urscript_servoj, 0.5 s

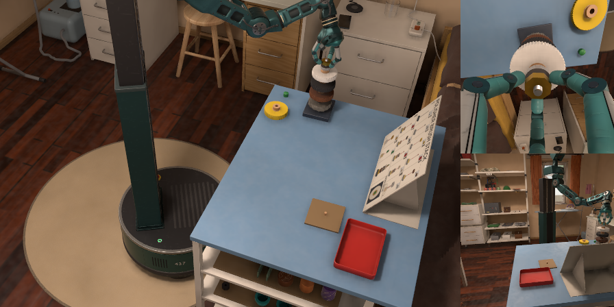R joints -8 47 62 -38 -95 -114, 638 12 252, 0 1 -100, -40 92 1, 39, tips 0 -28 152, 24 14 152, -23 13 152. Torso joints 763. Base. Camera 2 -1736 1545, 10 70 -70, 99 -14 1
servoj([-0.1386, 0.8289, 1.0845, -0.6592, -1.6629, -1.9895])
rq_move(189)
set_thumb([0.000, -0.028, 0.152])
set_index([0.024, 0.014, 0.152])
set_middle([-0.023, 0.013, 0.152])
set_torso([0.763])
set_base([0.000, 0.000, 0.0000])

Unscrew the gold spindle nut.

servoj([-0.1348, 1.0832, 0.5432, -0.6595, -1.8796, -1.2745])
rq_move(173)
set_thumb([0.000, -0.032, 0.153])
set_index([0.028, 0.016, 0.152])
set_middle([-0.027, 0.016, 0.152])
set_base([0.000, 0.000, -0.0004])
